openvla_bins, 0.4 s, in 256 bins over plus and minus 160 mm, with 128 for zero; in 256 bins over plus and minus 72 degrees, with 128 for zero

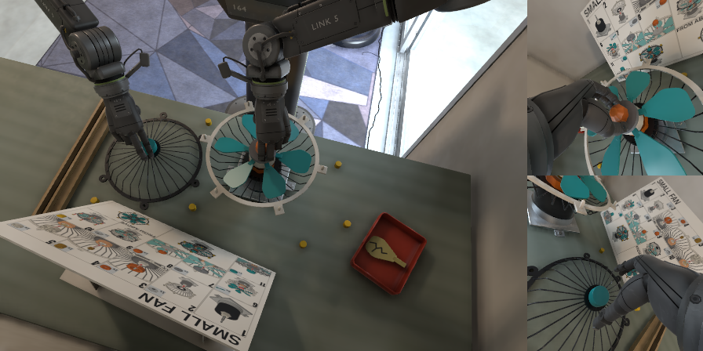R -273 -86 727, -4 43 90, 37 85 -38, 81, tips 13 -11 103, 20 88 105, 6 90 105, -8 34 55, -18 33 50. L -1 -61 662, -5 41 91, -13 -91 40, 28, tips 13 -19 105, 20 -60 105, 6 -60 106, -8 -33 55, -18 -33 49. Base. Camera 732, 4 -42 -90

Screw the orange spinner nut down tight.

128 128 128 128 128 128 255 128 128 128 128 128 128 128 128 128 128 128 128 128 128 128 128 128 128 128 122 114 35 128 122 127 127 131 127 127 132 126 128 128 126 128 128 127 128 128 128
